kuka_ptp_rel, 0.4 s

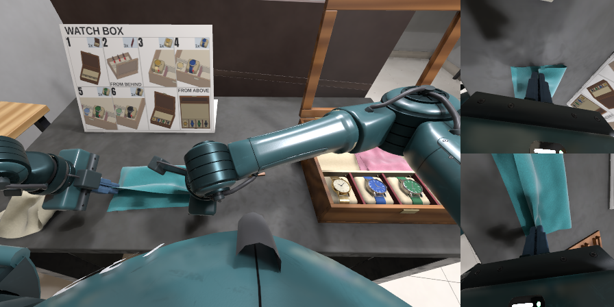R joints 84 4 -98 116 -123 80 20, 332 99 29, 33 23 -91, 93 5 35, 2. L joints 110 102 -125 143 -113 61 138, 319 311 32, 38 -17 -91, 93 8 37, 2. Torso joints 258. Base. Head 6 49. Camera 107 8 433, 66 7 -75, 10 -100 0

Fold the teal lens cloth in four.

R: PTP_REL {A1 -0.89, A2 -0.53, A3 -1.66, A4 0.69, A5 -2.74, A6 0.08, A7 1.75}
R: GRIP(1.4)
L: PTP_REL {A1 -4.07, A2 0.68, A3 0.75, A4 0.45, A5 -3.24, A6 -2.71, A7 0.60}
L: GRIP(0.0)
SET_torso({t1 1.7})
